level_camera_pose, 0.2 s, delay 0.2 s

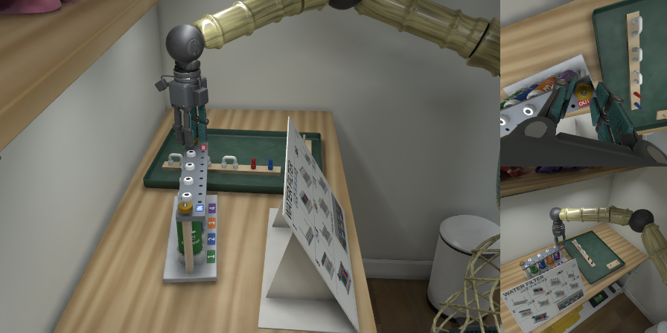R -147 556 1183, 1 100 0, 59 -1 81, 36. Base. Camera 1557, 0 48 88, 100 0 0
R463639546501600500559499581036 B500500500

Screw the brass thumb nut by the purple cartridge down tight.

R463639546501600500478500598036
